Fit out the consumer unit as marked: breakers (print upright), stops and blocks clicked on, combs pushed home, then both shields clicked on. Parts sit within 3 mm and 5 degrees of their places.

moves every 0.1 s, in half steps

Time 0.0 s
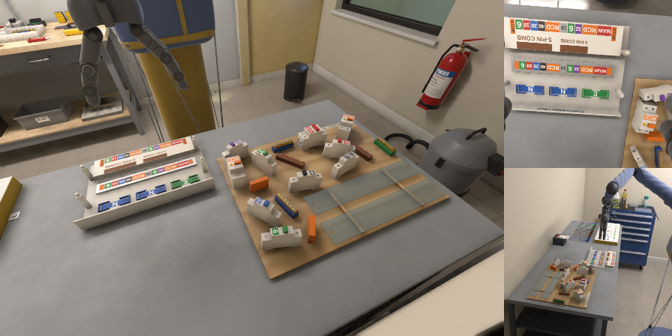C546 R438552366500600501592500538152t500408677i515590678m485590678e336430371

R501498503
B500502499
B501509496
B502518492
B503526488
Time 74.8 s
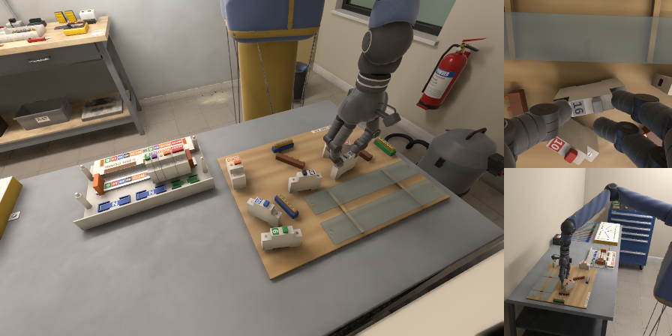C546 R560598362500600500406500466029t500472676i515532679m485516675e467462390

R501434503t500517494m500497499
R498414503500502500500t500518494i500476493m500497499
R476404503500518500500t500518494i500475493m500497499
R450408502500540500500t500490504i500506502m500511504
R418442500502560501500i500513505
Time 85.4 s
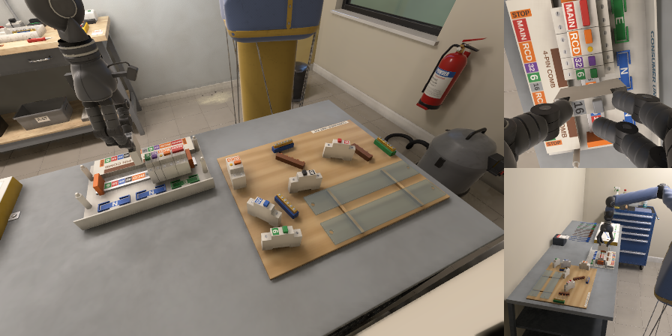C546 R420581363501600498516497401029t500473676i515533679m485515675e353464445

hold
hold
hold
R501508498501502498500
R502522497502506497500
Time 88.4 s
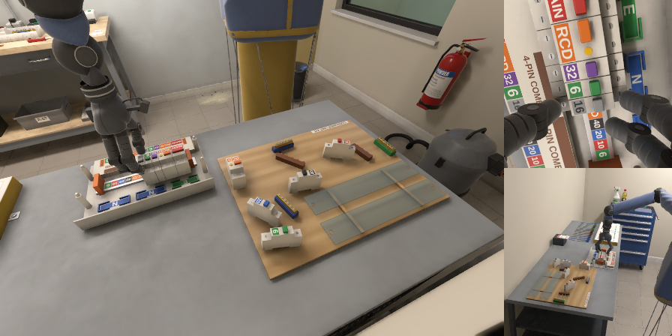C546 R420600362502600498513498401057t500458677i515542679m485532677e354473441

R503478502t500498500e503488499
R505460503
R518442502m500502500
R536436500502498501500
R573450496502496501500m500501500
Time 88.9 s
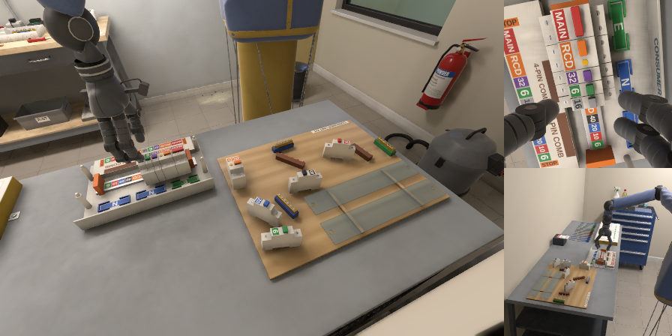C546 R425588362502600498514498401059t500458676i515541679m485539678e355468441

R605474494502494501500e559480438
R622490491501492503500e571484427
R622496491501490503500e571492430
R620498494500490500500e574498434
R620496494500492500500e577496436
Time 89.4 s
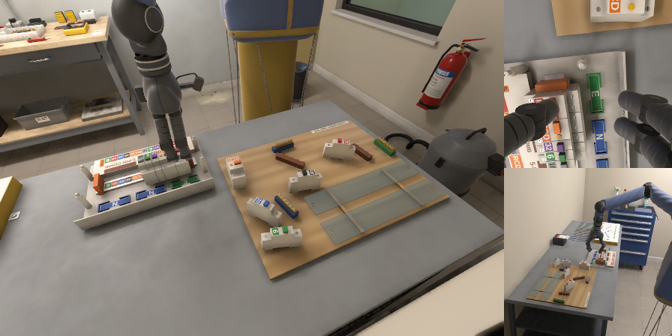C546 R457586359500600499522499402059t500458676i515540679m485539678e373463424

R622496495500492500500e581498437
R619498496500492500500e584500441
R603502495500494500500
R583508496500496500500
R552516499
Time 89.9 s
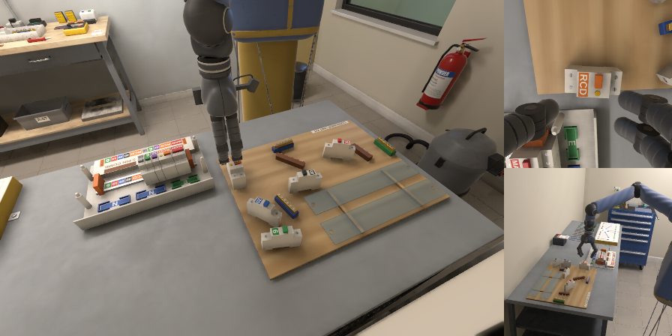C546 R484588357499600500527500404059t500458676i515540679m485539678e395463409

R528522502499498497500
R511514502
hold
hold
hold
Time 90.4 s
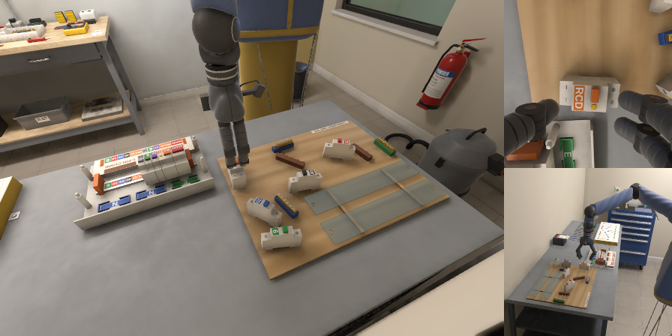C546 R486590357501600500528500404059t500458676i515540679m485539678e397466407

hold
R504510501t500503500i500497499m500498500
R504524501t500506499i500495499m500495499
R504532501501498503500t500503500i500497500m500498500e515518488
R504532501t500507499i500494499m500494499e511516491
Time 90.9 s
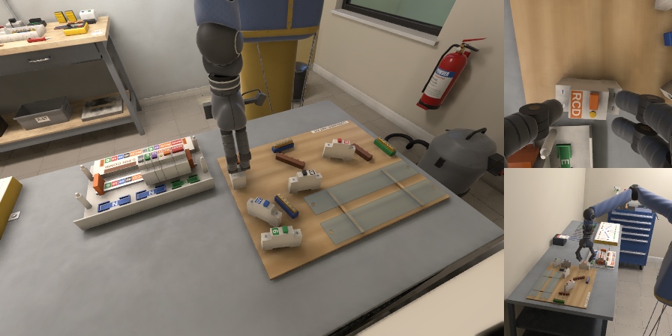C546 R486596357500600500529500404052t500462676i515537678m485536678e398468405

R503528502500500500500t500499500i500500501m500501500e503518495
R501520503i500501500
R501508503t500497501m500502501
Ri500501500
hold
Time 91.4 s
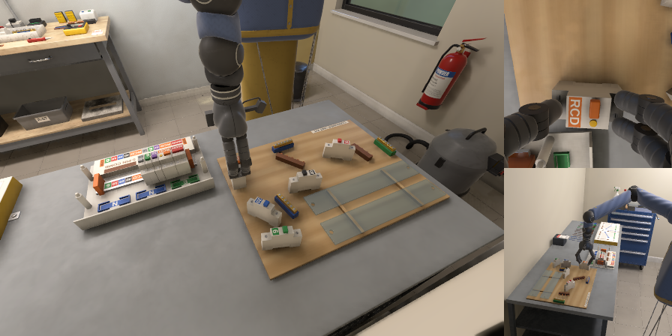C546 R486600357500600500528500404052t500462677i515536678m485537678e399470405

hold
R503498502i500501500
hold
Rm500501500
R501496503
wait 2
Rt500505500i500496500m500496500
Ri500495500m500495500
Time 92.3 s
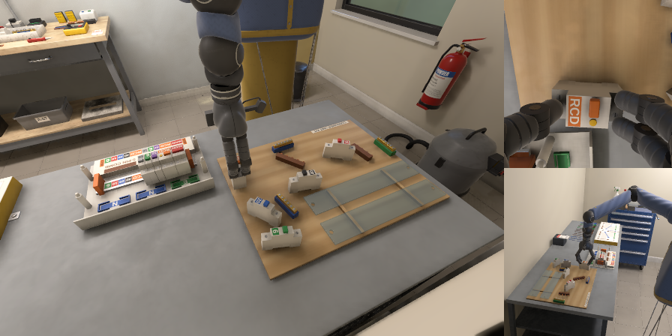C546 R486600357500600500528500404050t500464677i515536678m485536678e399470405

Rt500505500
Rt500505500i500495500m500495500
Rt500502500i500496500m500495500
Rt500500499i500495500m500495500
Rt500511497i500493498m500493498
Rt500523493i500486496m500486496
Rt500532488i500480493m500480493
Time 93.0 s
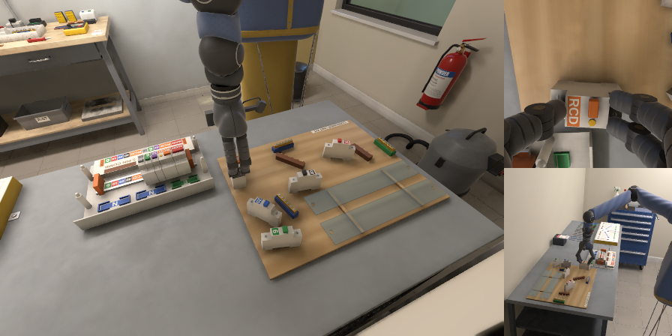C546 R486600357500600500528500404040t500468677i515530678m485530678e399470405

Rm500479493
Rt500530488i500478493m500477493
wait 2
R503478502
R503456502
R502432501
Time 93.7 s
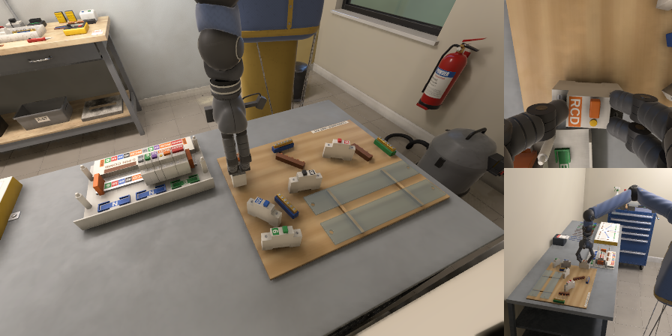C546 R486596357500600500528500404039t500469676i515530678m485530678e398468405

R498414503e490452515
R476402503e479446524
R449404504500498500500e455454537
R415438505500496500500e434476547
R386474505500496500500e423494554
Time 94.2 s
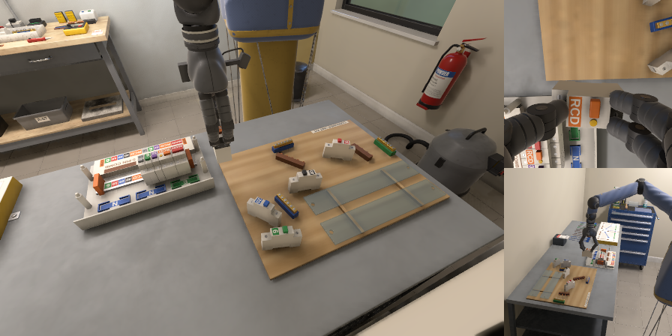C546 R475574357500600499530499404039t500469676i515530678m485530678e388456414

R374496504502496501500e418506558
R374498504502494501500e421508560
R376498505499494502500e424512562
R377494506499494502500e429512563
R376494508e434512562
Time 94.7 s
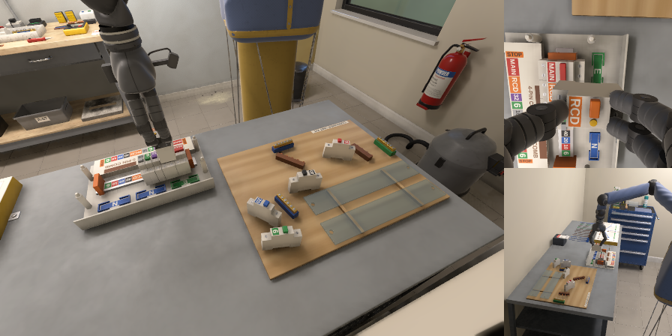C546 R441574358501600500535499406039t500469676i515530678m485530678e366458432

R380498506499496502500e441514559
R398508504499496502500e454518546
R421520502e469518532
R456528501501498503500e484520513
R482528502e496518499
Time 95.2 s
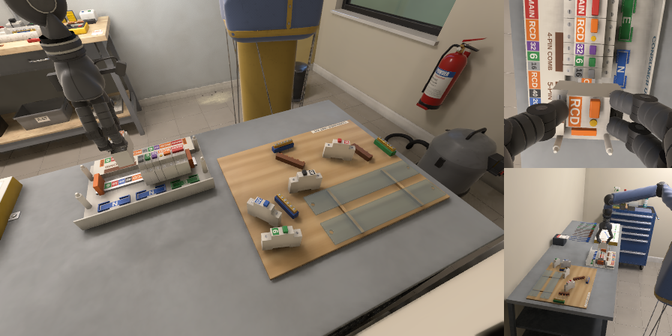C546 R416579359501600500537499407039t500469676i515530678m485530678e355462443

R498516503
R502502504500500500500
hold
hold
hold
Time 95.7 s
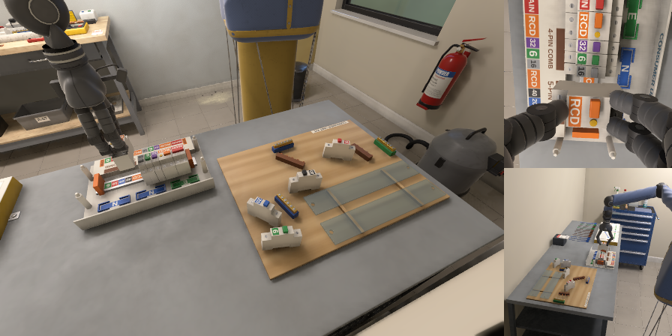C546 R415581359500600500538500407039t500469676i515530678m485530678e355463443

hold
R504494501
R504494501
hold
hold
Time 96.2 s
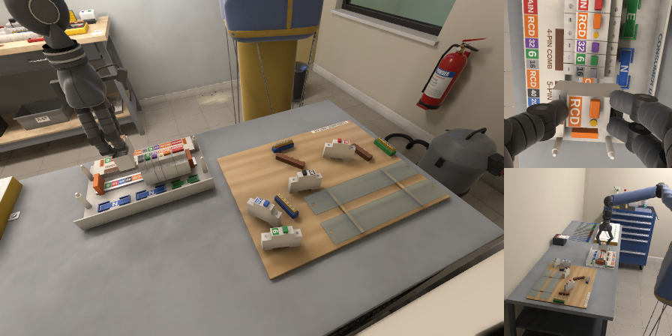C546 R416581359500600500538500407039t500469676i515530678m485530678e355463443

R502508501
R502522501498500499500
R502538501
R501548503
R502550504
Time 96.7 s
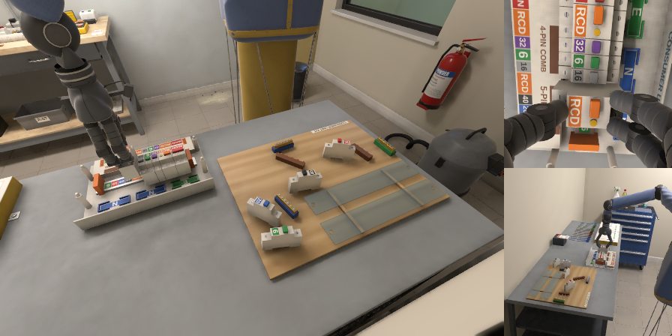C546 R416591359501600500538499407039t500469676i515530678m485530678e355467442

R503546502e505522489
R503534502e504518491
R505522503e502516494
R504514505e504508493
R502514504e504510493
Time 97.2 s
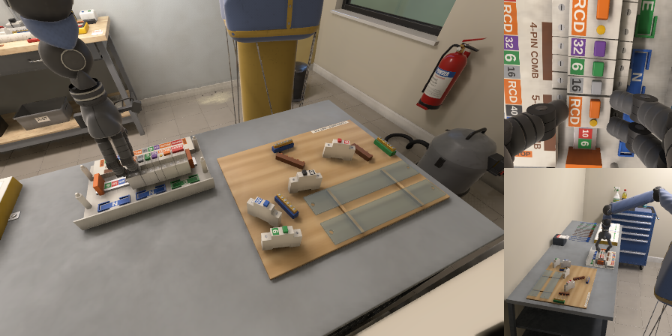C546 R416600359501600500538499407039t500469676i515530678m485530678e356470440

R502510501
R502514501
R502518501
R502520501
hold
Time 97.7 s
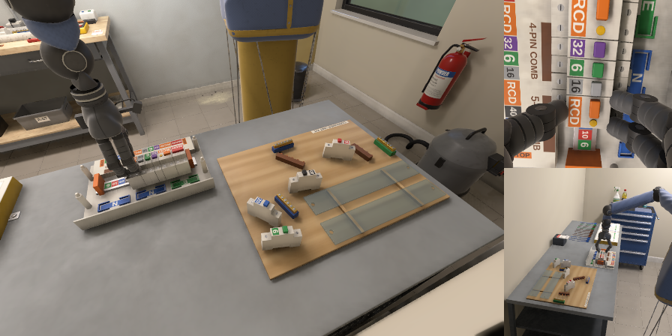C546 R416600359500600500537500407039t500469676i515530678m485530678e356471439

hold
R502508501t500515495i500489497m500489497
R501500503t500501500i500500501m500500501
R501498503t500499500i500502500m500502500
R501496503t500498500i500503500m500503500
Rt500497500i500504500m500504500
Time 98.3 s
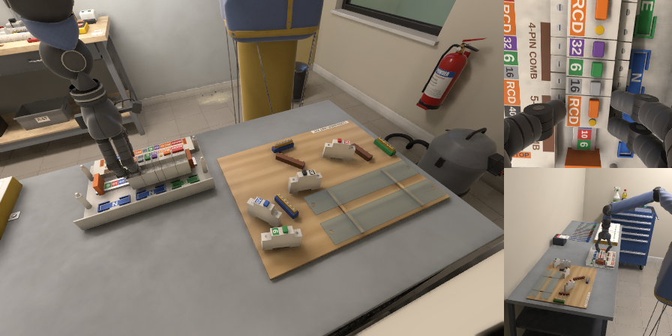C546 R416600359501600500537499407043t500466676i515532678m485532678e356471440

Rt500493500i500508500m500508500
R502498504500500500500t500491500
R503494502t500491500
R503480502t500496500
R503462502t500500501
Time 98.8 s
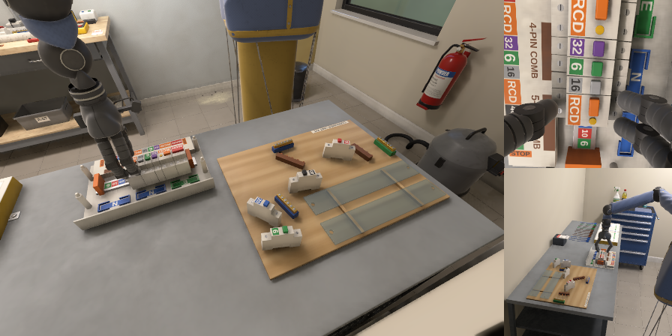C546 R416598359501600499537499407060t500457676i515539678m485539678e356471440

R515442503500496500500e504476501
R534434499500490500500e513468492
R569448494500478500500t500501500e534472467
R602472492502470501500e554478445
R618488490502462501500e561486438
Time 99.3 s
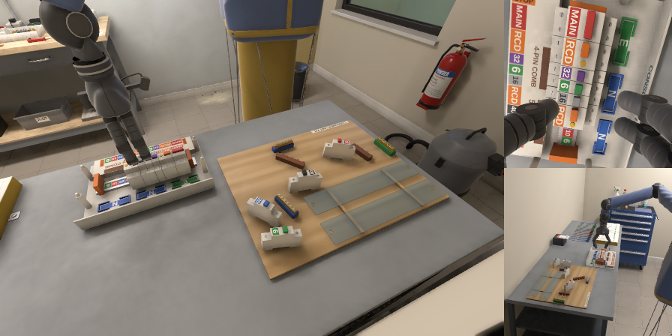C546 R430586357501600500551499414059t500458677i515539678m485539678e362463435

R619494489500458500500e567490437
R617498492500454500500e570488439
R618496493500450500500
R619496491498446499500
R619496491498446499500e581490444
